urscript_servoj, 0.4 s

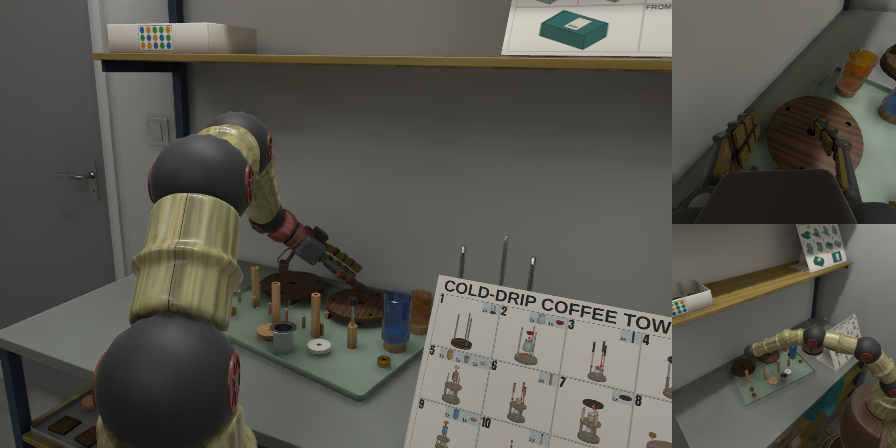R joints -11 46 30 49 -62 61 119, 857 -54 896, 31 -73 -61, -94 -34 -6, 82. Torso joints 182. Base. Camera -361 -225 1397, 94 17 -28, 19 -98 2
servoj([-0.1953, 0.8072, 0.5308, 0.8539, -1.0900, 1.0584, 2.0781])
rq_move(96)
set_torso([0.182])
set_base([0.000, 0.000, 0.0000])

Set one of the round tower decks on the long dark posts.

servoj([-0.1941, 0.8257, 0.5425, 0.8478, -1.1026, 1.0467, 2.1019])
